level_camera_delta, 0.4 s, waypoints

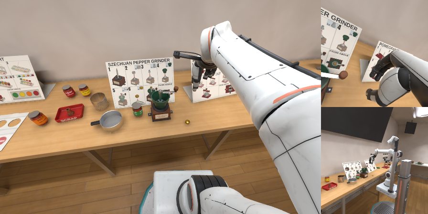R 181 382 501, 2 100 3, 28 -4 96, 36, tips 21 38 176, 34 95 178, 9 95 178, -14 57 94, -30 55 84. Base. Head -1 48. Camera 1426, 0 74 67, 100 0 0

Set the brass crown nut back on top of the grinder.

R505553480499450501502t499499500i500501500m500501500r500500500l501500500 B500500500
